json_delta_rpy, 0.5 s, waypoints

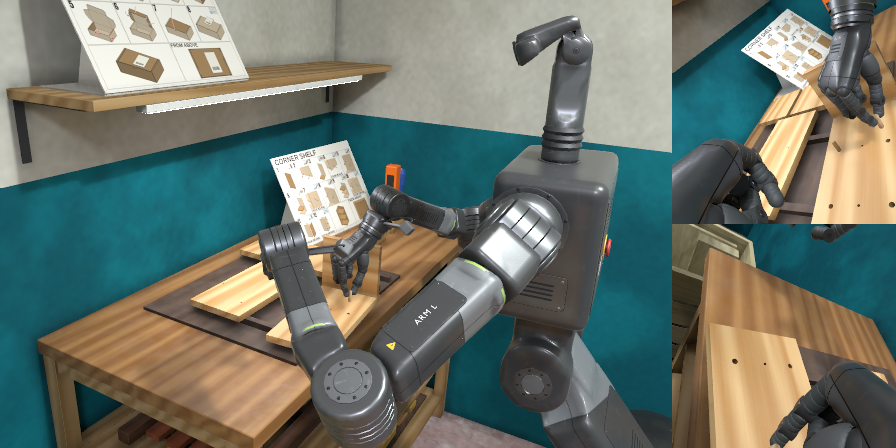R 407 -44 101, 0 1 -100, 55 83 1, 0, tips 15 36 124, 16 55 126, 6 44 67, -10 42 59, -22 41 54. L 430 169 183, 12 -25 -96, -55 78 -28, 12, tips 17 -28 107, 18 -66 108, 6 -43 74, -10 -40 66, -21 -39 60. Base. Camera -106 1038 689, 43 -84 -34, -88 -47 3

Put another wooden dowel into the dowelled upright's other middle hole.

{"right": {"position": {"x": -0.4, "y": -0.3, "z": -13.9}, "rotation": {"roll": -0.5, "pitch": 0.0, "yaw": 1.5}, "thumb": {"thumb_x": 2.0, "thumb_y": 5.0, "thumb_z": -2.0}, "index": {"index_x": 0.0, "index_y": -4.0, "index_z": -2.0}, "middle": {"middle_x": -0.1, "middle_y": -0.1, "middle_z": -0.3}, "ring": {"ring_x": -0.5, "ring_y": 0.0, "ring_z": -0.5}, "little": {"little_x": 1.6, "little_y": -1.1, "little_z": 0.2}}, "left": {"position": {"x": -1.3, "y": 0.7, "z": -18.7}, "rotation": {"roll": 2.5, "pitch": -1.4, "yaw": -1.5}, "thumb": {"thumb_x": 0.0, "thumb_y": 0.1, "thumb_z": 0.0}, "index": {"index_x": 0.0, "index_y": 0.0, "index_z": -0.1}, "middle": {"middle_x": 0.0, "middle_y": 0.0, "middle_z": 0.1}, "ring": {"ring_x": -0.1, "ring_y": -0.3, "ring_z": -0.8}, "little": {"little_x": 0.3, "little_y": 0.1, "little_z": 0.0}}, "base": {"forward": 0.0, "left": -0.3, "turn_left": 0.0}}
